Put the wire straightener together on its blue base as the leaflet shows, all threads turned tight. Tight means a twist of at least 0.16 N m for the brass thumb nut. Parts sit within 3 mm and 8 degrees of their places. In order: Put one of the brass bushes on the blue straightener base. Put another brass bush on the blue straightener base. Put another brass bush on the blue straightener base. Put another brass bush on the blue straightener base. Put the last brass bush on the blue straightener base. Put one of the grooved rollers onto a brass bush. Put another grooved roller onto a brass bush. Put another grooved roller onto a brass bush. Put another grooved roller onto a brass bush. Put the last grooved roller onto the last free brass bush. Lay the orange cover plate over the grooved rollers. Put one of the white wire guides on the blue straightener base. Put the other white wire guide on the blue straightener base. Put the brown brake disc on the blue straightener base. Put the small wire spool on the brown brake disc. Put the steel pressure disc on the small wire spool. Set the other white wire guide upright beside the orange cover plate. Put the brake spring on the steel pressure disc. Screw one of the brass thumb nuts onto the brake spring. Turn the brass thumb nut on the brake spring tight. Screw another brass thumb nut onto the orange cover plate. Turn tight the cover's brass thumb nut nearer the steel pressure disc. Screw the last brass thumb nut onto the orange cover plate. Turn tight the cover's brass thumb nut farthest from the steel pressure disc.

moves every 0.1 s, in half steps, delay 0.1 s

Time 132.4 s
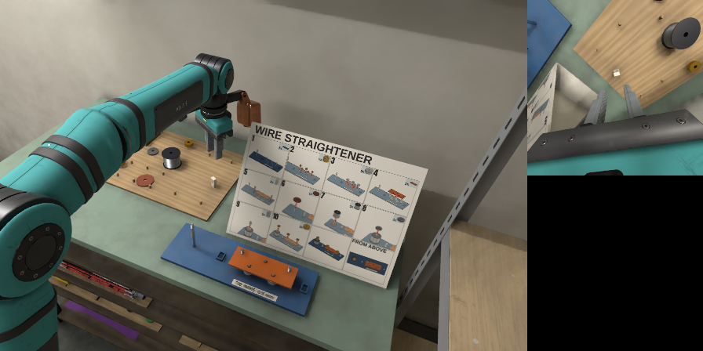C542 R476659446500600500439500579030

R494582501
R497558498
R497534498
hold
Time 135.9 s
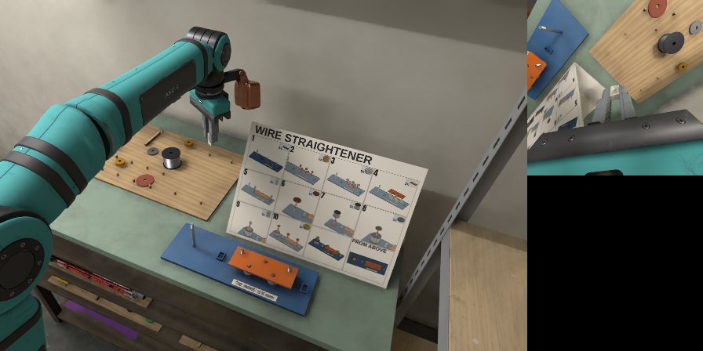C542 R475636438500600500439500579015

R514452367500522500500
R528474360500526500500
R547488360498530499500
R566494366498532499500
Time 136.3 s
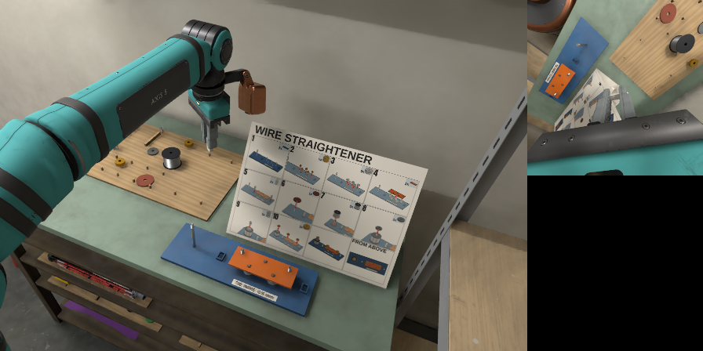C542 R478628418500600501448499585015

R583496373498534499500
R594496380498536499500
R604496386498538499500
R611496392498538499500
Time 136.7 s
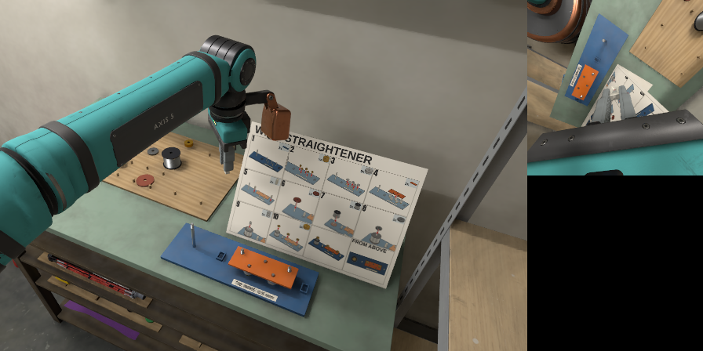C542 R490628399499600500464499593015

R617494397499538497500
R619496402499540498500
R622502404499540498500
R622512407500540498500
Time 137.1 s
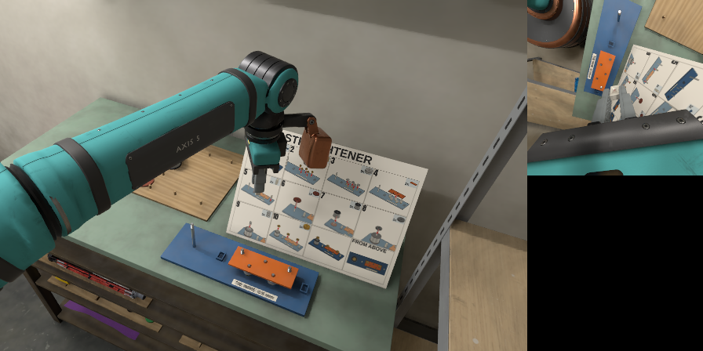C542 R508628384499600500484500599015

R615536412500540498500
R605562420500538500500
R588592430500538500500
R573614444502536502500
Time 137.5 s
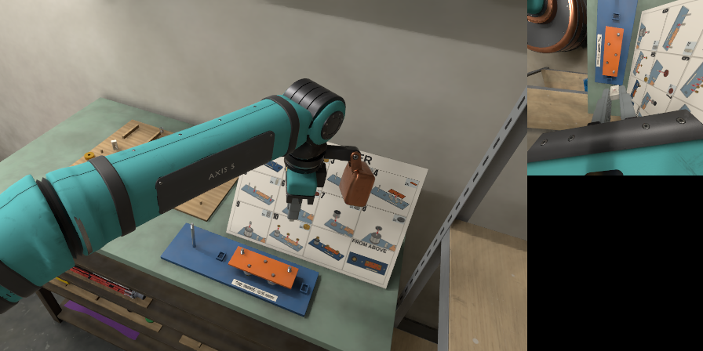C542 R525633371499600501505499600015

R557632456504536504500
R542640467507534505500
R529644477510532509500
R519638482512528510500
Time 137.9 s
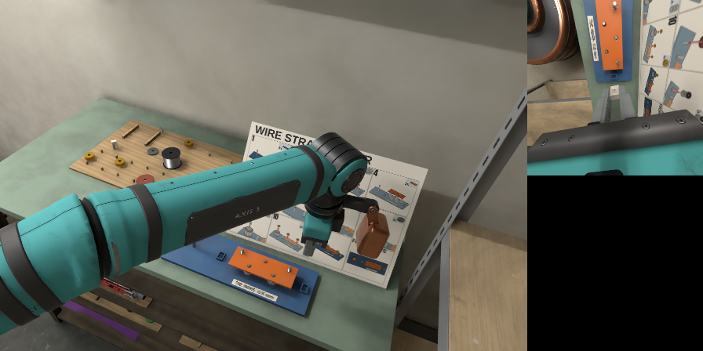C542 R534653365497600503523497597015

R511624487513522509500
R508606491513518509500
R503580495511512507500
R501556496508508506500
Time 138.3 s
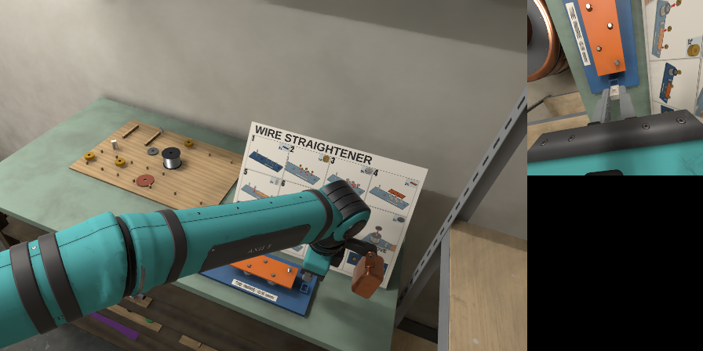C542 R536673363492599510535493593015

R499532496
hold
hold
hold
